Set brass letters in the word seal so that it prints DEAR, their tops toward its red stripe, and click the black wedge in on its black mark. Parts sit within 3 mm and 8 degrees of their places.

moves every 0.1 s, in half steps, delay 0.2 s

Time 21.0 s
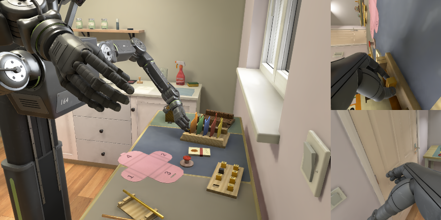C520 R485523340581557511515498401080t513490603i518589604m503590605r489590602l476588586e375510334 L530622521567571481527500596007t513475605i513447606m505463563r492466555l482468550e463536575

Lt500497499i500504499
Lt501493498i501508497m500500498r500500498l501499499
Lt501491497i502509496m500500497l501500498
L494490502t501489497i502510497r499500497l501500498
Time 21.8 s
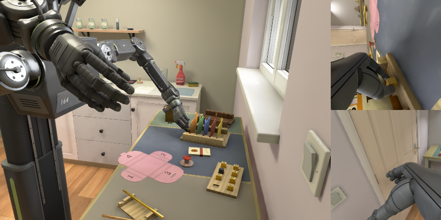C520 R486523340581557511515498401080t513490603i518589604m503590605r489590602l476588586e375510334 L529621522568571481527500596002t513472605i514451606m505463559r491466552l482467548e462534575

L418484521500450500500
L414498520501444502500m500500497r500500498l500500498e415492524
L413508516499444502500e422508519
L414514512499446504500e443506513
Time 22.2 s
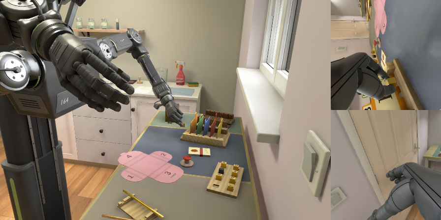C520 R485523340581557511515498401080t513490603i518589604m503590605r489590602l476588586e375510334 L519615524571570495507500600002t513472605i513451606m505463557r492466550l483466545e453524577

L422526513501450504500m500499498r500499498l500499499
L436538515503456503500
L456548513505470503500
L476548509
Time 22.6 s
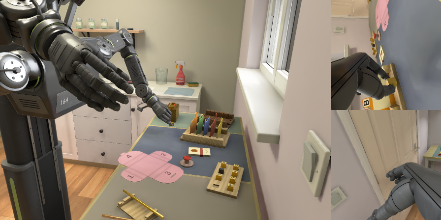C520 R485523340581557511515498401080t513490603i518589604m503590605r489590602l476588586e375510335 L506617527569571514478502597003t513472605i513451606m505462553r492465548l482466544e447525579

L489534503
L494518502
L496506501500498500500
hold
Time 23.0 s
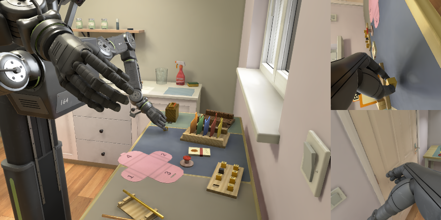C520 R485523340581557511515498401080t513490603i518589604m503590605r489590602l476588586e375510334 L502623528567571522468500595003t513472605i513451606m505462553r492465547l482466543e450529578

hold
hold
L500500500
L500504500
L498506501
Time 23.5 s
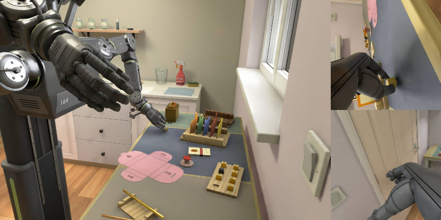C520 R485523340581557511515498401080t513490603i518589604m503590605r489590602l476588586e375510334 L502624528567571523468500595003t513472605i513451606m505462553r492465547l482466543e451529578

L498508501
L498506499
hold
L498498501
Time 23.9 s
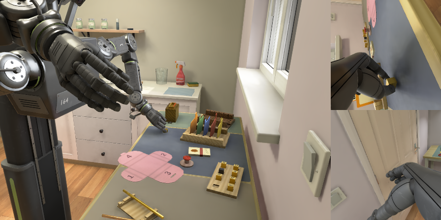C520 R485523340581557511515498401080t513490603i518589604m503590605r489590602l476588586e375510334 L502625528567571523468500595003t512472605i513451606m505462553r492465547l482466543e451530578

hold
hold
hold
hold
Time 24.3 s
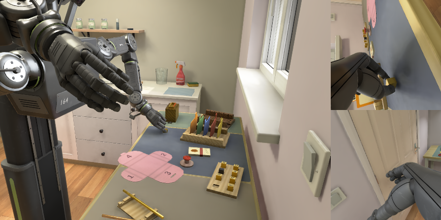C520 R485523340581557511515498401080t513490603i518589604m503590605r489590602l476588586e375510334 L502625528567571523468500595003t512472605i513451606m505462553r492465547l482466543e451530578

hold
Lt500492498i501508497r500499500l500499500
Lt500497499i500503499
Lt500501500i500499500r500501500l500501500
Lt500501500i500499500r500501500l500501500
Lt500502500i500498500
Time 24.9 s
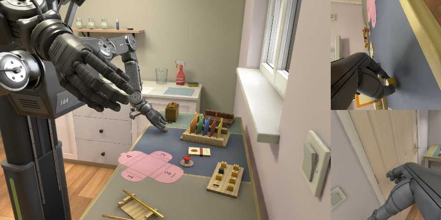C520 R485523340581557511515498401080t513490603i518589604m503590605r489590602l476588586e375510334 L502625528567571523468500595004t512473605i513450606m505462553r492465548l482465543e451530578

Lt500502500i499498500
Lt500505500i499494500m500500501r500500501l500500501
Lt501507500i500492500m500499503r500502502
Lt501505500m500500504r500501505l501501504
Lm500501507
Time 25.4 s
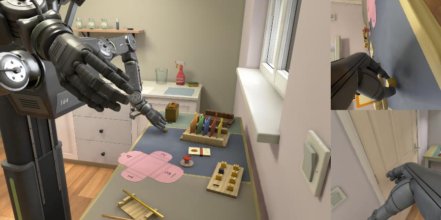C520 R485523340581557511515498401080t513490603i518589604m503590605r489590602l476588586e375510335 L502625528567571523468500595011t512477605i512446606m506462553r492466548l481466544e451530578

hold
Lm500500502r500500502l500500501
Lm500500502r500500502l500500501
Ll500500501
